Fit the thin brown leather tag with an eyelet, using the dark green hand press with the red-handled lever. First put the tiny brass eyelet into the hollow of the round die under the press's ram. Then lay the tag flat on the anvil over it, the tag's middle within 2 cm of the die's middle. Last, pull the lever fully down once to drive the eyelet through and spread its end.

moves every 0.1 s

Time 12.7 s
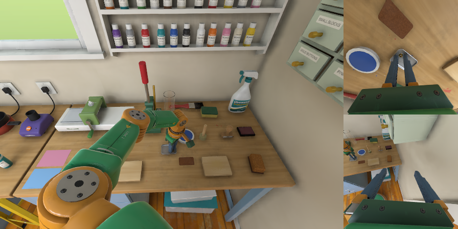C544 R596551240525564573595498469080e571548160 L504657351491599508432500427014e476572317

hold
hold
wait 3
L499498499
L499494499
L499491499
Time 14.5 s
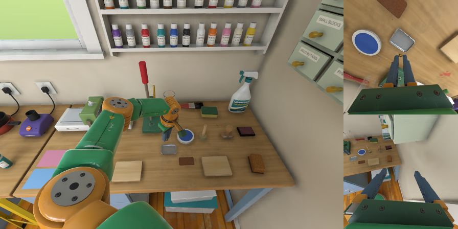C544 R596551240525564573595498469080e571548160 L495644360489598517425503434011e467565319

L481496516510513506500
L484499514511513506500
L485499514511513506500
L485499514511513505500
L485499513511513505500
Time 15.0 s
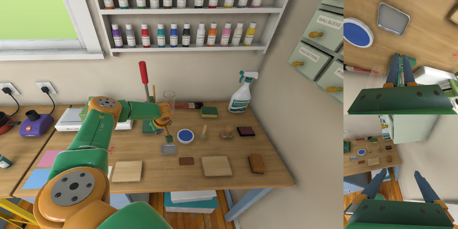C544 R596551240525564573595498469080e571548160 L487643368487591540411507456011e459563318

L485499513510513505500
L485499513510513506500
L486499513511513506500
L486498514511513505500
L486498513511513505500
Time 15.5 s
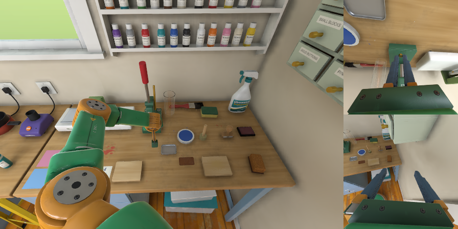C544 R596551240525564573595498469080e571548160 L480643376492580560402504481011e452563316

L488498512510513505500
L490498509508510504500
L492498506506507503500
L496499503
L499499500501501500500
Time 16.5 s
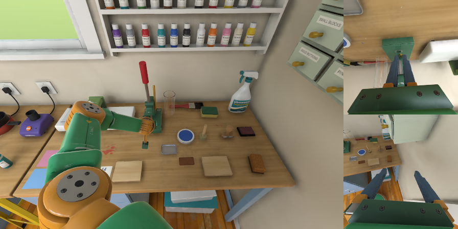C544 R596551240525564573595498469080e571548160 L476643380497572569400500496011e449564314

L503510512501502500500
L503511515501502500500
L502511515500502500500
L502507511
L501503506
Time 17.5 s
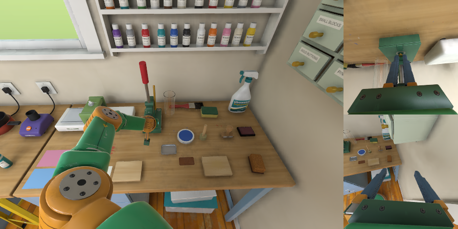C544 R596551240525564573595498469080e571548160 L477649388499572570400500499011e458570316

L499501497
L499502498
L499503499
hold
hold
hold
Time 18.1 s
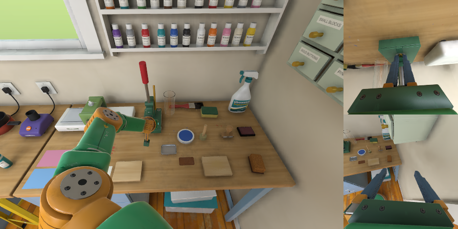C544 R596551240525564573595498469080e571548160 L477650388499572570400500499011e458571315

L500500498500500500508
hold
hold
hold
hold
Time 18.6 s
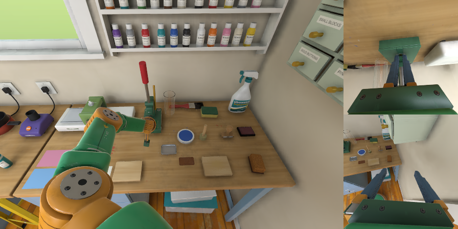C544 R596551240525564573595498469080e571548160 L477650388499572570400500499010e458571315

hold
hold
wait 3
L499493492500500500503
L500486482500500500513
L504480472499500500500
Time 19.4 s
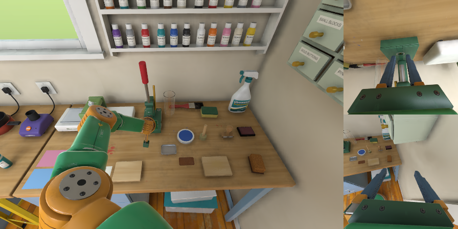C544 R596551240525564573595498469080e571548160 L477647384499572570400500499032e453567315

L509480464497500500511
L521490462493500500500e495489500
L533501463490499500511e512496506
L539506465489499500500
L540508466489499500511
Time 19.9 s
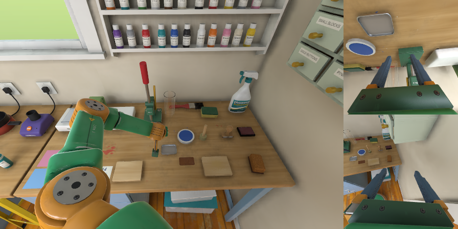C544 R596551240525564573595498469080e571548160 L491643365498580560400500498054e453563316

L540508466489499499500
L540507465489500499510
L538507464489500499500
L536507466489499499505
L529506473491499499500
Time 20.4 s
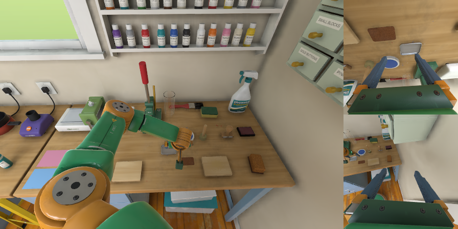C544 R596551240525564573595498469080e571548160 L511647346498590543400500496080e468567318

L521504481494500499500
L511502490496500500500
hold
hold
hold
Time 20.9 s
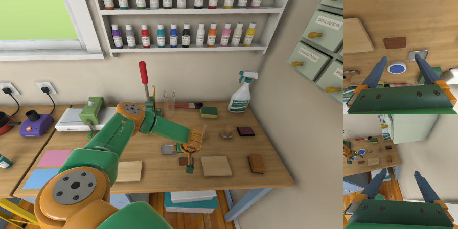C544 R596551240525564573595498469080e571548160 L517648341497593537400499496080e473568318

hold
L503507495500501499500
L507515490
L507518489501501499500
L507518490
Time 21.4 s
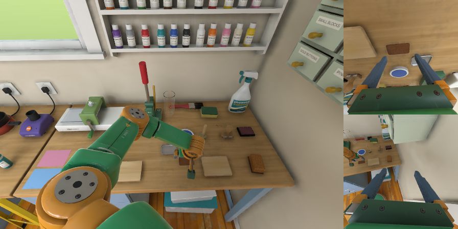C544 R596551240525564573595498469080e571548160 L519653338499593538400500497080e476571317

L504514494
L500510498500501500500
hold
L499501500
hold
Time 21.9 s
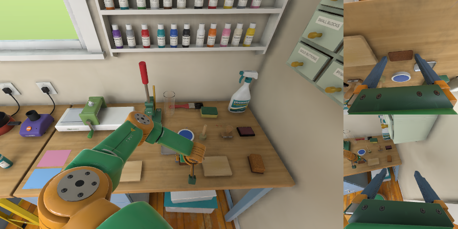C544 R596551240525564573595498469080e571548160 L521658337499593538400500498080e478574316

L499501500500500500486
hold
hold
hold
L498500500500500500495
hold
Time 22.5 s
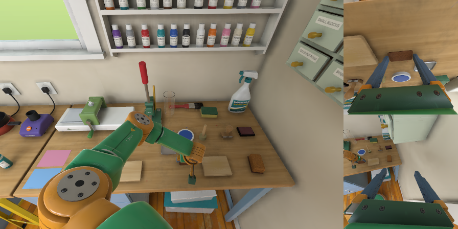C544 R596551240525564573595498469080e571548160 L521658337499593538400500498069e478574316

hold
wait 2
L494491503
L487481509
L475477518
L465477525501500500500
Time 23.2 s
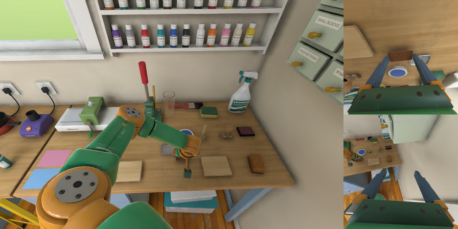C544 R596551240525564573595498469080e570548160 L515651341500593538400501498069e470569318

L459483530503500500500
L456491533506500500500
L455495534507500501500
L455496534507500501500
L456496534508500501500
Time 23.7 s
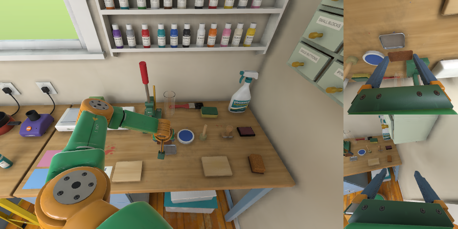C544 R596551240525564573595498469080e571548160 L493645359501589546400501499069e453563316

L457496532508500501500
L465497525506500501500
L475497518505500500500
L487498510
L496499502
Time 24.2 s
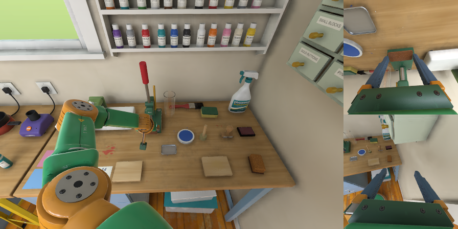C544 R596551240525564573595498469080e571548160 L477644372501584554400501499069e446562313

hold
hold
hold
hold
L499502509
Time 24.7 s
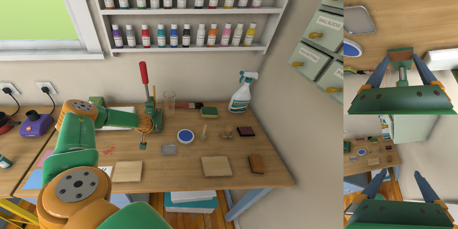C544 R596551240525564573595498469080e571548160 L477644372500584555400501499069e446562313

L499505518500500501500e516503507
L500506524
L500505526
L500505520
L500506513
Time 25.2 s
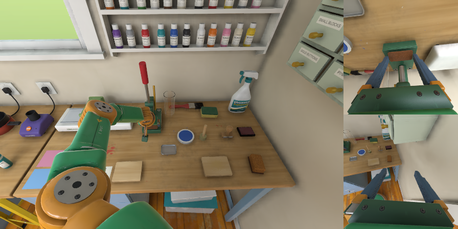C544 R596551240525564573595498469080e571548160 L477648383499584554400500499069e456566316

L500506508
L499505503501500500511
hold
L500501500
hold
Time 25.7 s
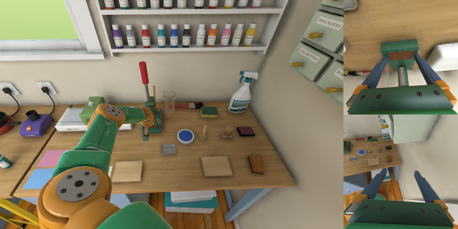C544 R596551240525564573595498469080e571548160 L477650386499584555400500499080e460569317

hold
hold
hold
L499493493
L499485485499500500500
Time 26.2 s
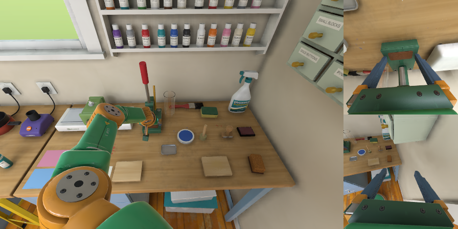C544 R596551240525564573595498469080e571548160 L477649385499584555400500499080e458567317

L499475476
L500467470500500500496
L500459473
L500454480500500500495
L501452489
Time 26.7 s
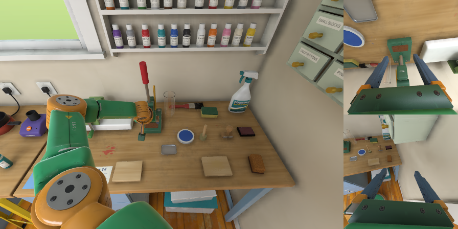C544 R596551240525564573595498469080e571548160 L477629373500583556400500500071e441556311

L501451495499500500494
L501450498
L501449499500500500495
L500449498501500499500
L500449499501500500495
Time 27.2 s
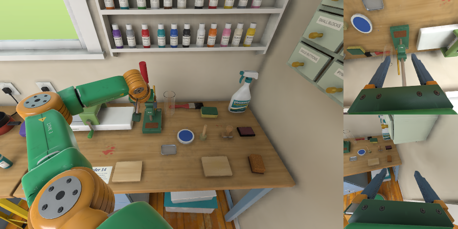C544 R596551240525564573595498469080e571548160 L477601372500583556400500500060e436552307

L500449502501500500500
L500452506
L500464510
L500476511
L500487507
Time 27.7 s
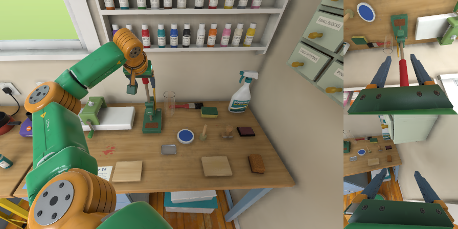C544 R596551240525564573595498469080e571548160 L477579376500583556400500500055e441549311

hold
hold
hold
L498499508501500500496
L497499517501500500492
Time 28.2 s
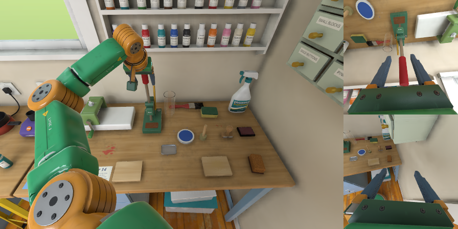C544 R596551240525564573595498469080e571548160 L477578379500582557400500500051e443548312

L497499521e511494505
L498499521501499500497
L497498519
L497498515
L498498507
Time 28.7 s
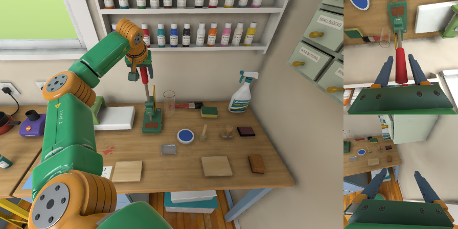C544 R596551240525564573595498469080e571548160 L476577389499582557400500499044e449545315

hold
L500499499
L500499499501500500470
hold
hold
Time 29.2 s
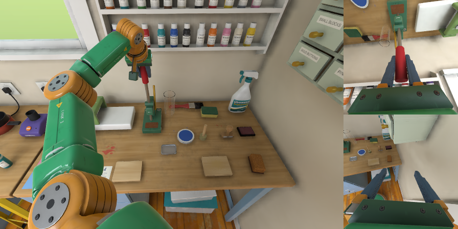C544 R596551240525564573595498469080e571548160 L476577390499581558400500499026e449545315

L499500499
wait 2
L499501494
L499502488
L499506477499500500500
L499510467
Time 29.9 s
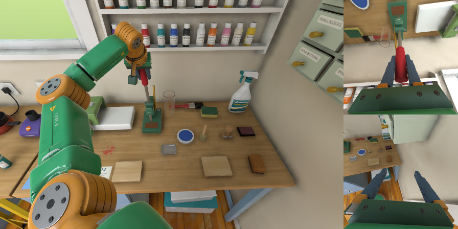C544 R596551240525564573595498469080e571548160 L476577385499580560400500499026e444547312

L499515461
L499520459496500500500
L499525459
L498527462494500500500
L498530465
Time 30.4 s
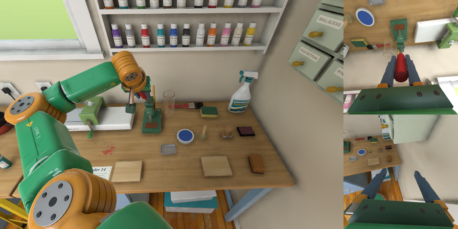C544 R596551240525564573595498469080e571548160 L476588366499579561400500499026e432552304

L497533467
L497535471
L496534476
L496530481
L496526486
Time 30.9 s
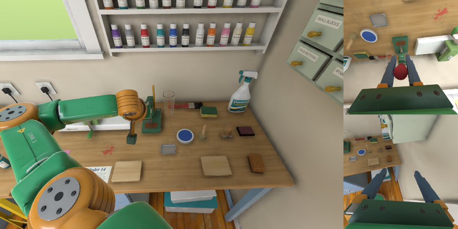C544 R596551240525564573595498469080e570548160 L476605352499581558400499499026e428554300

L496522490498500499500
L495518493
L495514495499500500500
L495511496
L495508497
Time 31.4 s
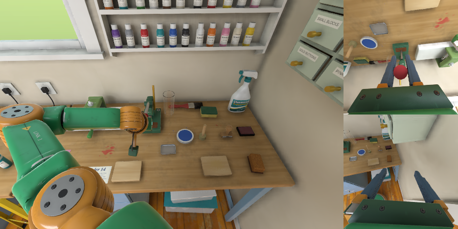C544 R596551240525564573595498469080e570548160 L476613349499582557400500499026e428554300

L495509498
hold
L495507499
hold
hold
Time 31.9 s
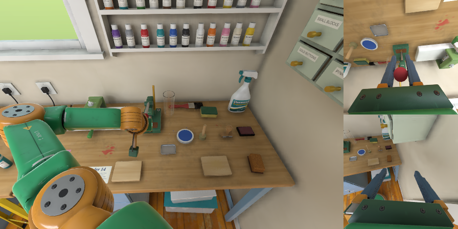C544 R596551240525564573595498469080e570548160 L476615349499583556400500499026e428554301

L495499501
L495491504
L495479508
L495471512
L496467516501500499500
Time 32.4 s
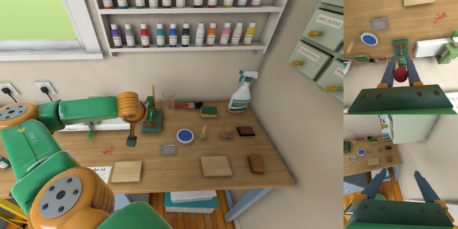C544 R596551240525564573595498469080e570548159 L476604352499583555400499499026e427553299

L496464521
L496465525
L496467528
L496470531
L496472534503499499500
